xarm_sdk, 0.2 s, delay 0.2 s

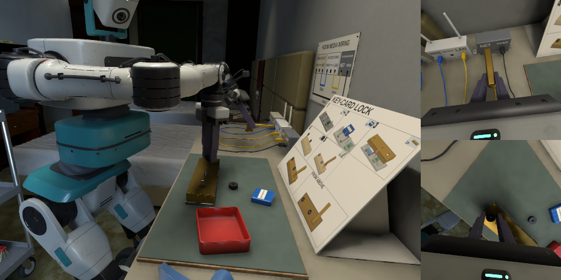R 360 89 57, 0 0 -100, 77 -63 0, 33. L 435 401 104, 55 14 -82, 26 -97 0, 21. Base. Camera 609 -606 344, -32 90 -30, 94 35 4
right.set_servo_cartesian([360.4, 89.3, 57.3, 179.9, 0.3, 50.6])
right.set_gripper_position(218)
left.set_servo_cartesian([434.8, 401.2, 104.0, 179.8, -34.7, 15.1])
left.set_gripper_position(142)
base.move(0.0, 0.0, 0.0)

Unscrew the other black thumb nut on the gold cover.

right.set_servo_cartesian([360.3, 89.7, 57.5, 179.7, -0.1, 0.7])
left.set_servo_cartesian([434.6, 401.3, 104.3, 179.8, -34.7, 15.1])
left.set_gripper_position(76)
base.move(-0.1, 0.0, 0.0)
